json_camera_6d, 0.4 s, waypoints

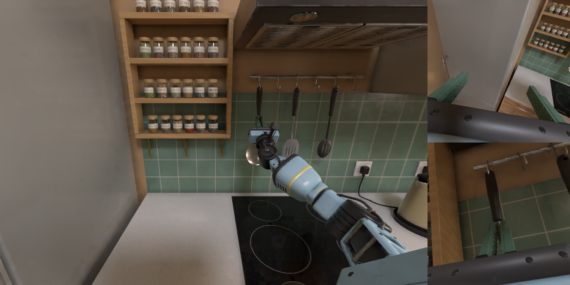R 199 -102 809, 0 -75 67, 100 0 0, 8. L -368 91 -130, -32 1 95, 94 -8 32, 110. Head -45 17. Camera 576, 0 -95 -30
{"right": {"position": [0.199, -0.102, 0.809], "rotation": [-0.002, -0.667, -0.745, 1.000, 0.000, -0.003], "gripper": 0.008}, "left": {"position": [-0.368, 0.091, -0.130], "rotation": [-0.082, -0.996, -0.017, 0.943, -0.083, 0.323], "gripper": 0.110}, "head": [-0.785, 0.305]}

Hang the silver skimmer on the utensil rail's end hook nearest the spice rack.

{"right": {"position": [0.198, -0.105, 0.832], "rotation": [-0.007, -0.525, -0.851, 1.000, -0.005, -0.005], "gripper": 0.000}, "left": {"position": [-0.368, 0.091, -0.131], "rotation": [-0.081, -0.996, -0.020, 0.942, -0.083, 0.325], "gripper": 0.110}, "head": [-0.785, 0.305]}
